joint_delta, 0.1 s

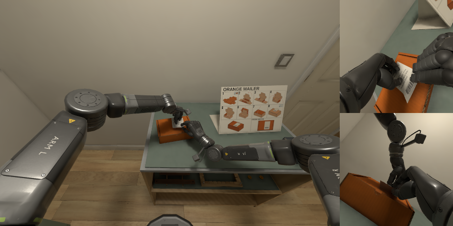R joints 77 42 -119 98 -70 -53 152, 552 -76 909, 69 53 -49, 44 23 87, 0, tips 14 35 125, 17 54 125, 6 45 65, -10 42 58, -22 42 53. L joints 97 5 -117 64 81 -37 42, 615 -52 894, 1 -1 -100, -88 48 -1, 22, tips 15 -28 124, 21 -64 125, 4 -65 125, -12 -66 122, -27 -68 109. Torso joints 296. Base. Head 0 38. Camera 97 -1 1396, 76 0 -65, 0 -100 0

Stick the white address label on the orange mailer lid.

R502503501505502502498507t502494499i499508500m500499504r500500503l500500501 L494498498495502500496502t500499500i500495501m500499501r500500500l500499500 B500500500 E500500
